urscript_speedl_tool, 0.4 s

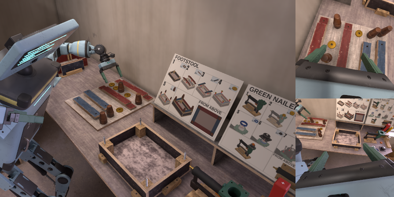R -374 459 604, 63 56 54, 76 -28 -59, 110. L -234 764 1432, 41 80 -43, -74 2 -67, 110. Base. Camera 923, 0 54 84, 100 1 0

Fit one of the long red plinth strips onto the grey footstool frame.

speedl(in_tool([0.000, 0.000, 0.000, 0.00, 0.00, 0.00]), a=5) # right
rq_move(0) # right
speedl(in_tool([-0.024, 0.005, 0.028, 0.00, 0.00, 0.00]), a=5) # left
rq_move(93) # left
set_base([0.000, 0.000, 0.000])
